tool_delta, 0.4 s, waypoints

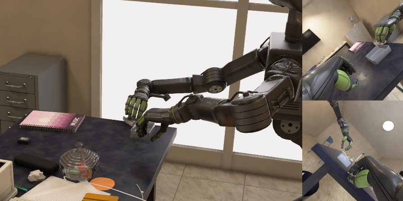R -25 751 1802, -22 68 -70, 1 -71 -70, 6, tips 19 42 123, 22 62 127, 4 64 125, -12 65 122, -28 67 109. L 22 692 1537, -33 93 17, 82 37 -43, 19, tips 15 -30 124, 21 -64 125, 4 -64 126, -12 -64 121, -27 -66 109. Camera 756, 1 35 94, 100 -4 0

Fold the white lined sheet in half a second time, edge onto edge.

R500500501506502500494t500505498i500494498m500501500r500502500l500502500 L500500500500500500501t500501501i500499500m500500500r500500500l500500500
